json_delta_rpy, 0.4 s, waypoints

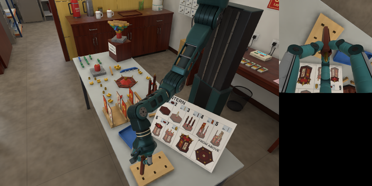R 533 248 194, 1 0 -100, 4 -100 1, 13, tips 0 -13 152, 14 8 152, -13 8 152. Base. Camera 746 592 896, -37 -69 -62, -89 45 2

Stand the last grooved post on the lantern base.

{"arm": {"position": {"x": 16.7, "y": -160.9, "z": 31.2}, "rotation": {"roll": -12.5, "pitch": -5.8, "yaw": 16.6}, "grip": 0.10, "thumb": {"thumb_x": 0.0, "thumb_y": 24.9, "thumb_z": -15.8}, "index": {"index_x": -28.0, "index_y": -18.0, "index_z": -22.0}, "middle": {"middle_x": 28.0, "middle_y": -18.0, "middle_z": -22.0}}, "base": {"forward": 0.2, "left": 0.0, "turn_left": 0.0}}
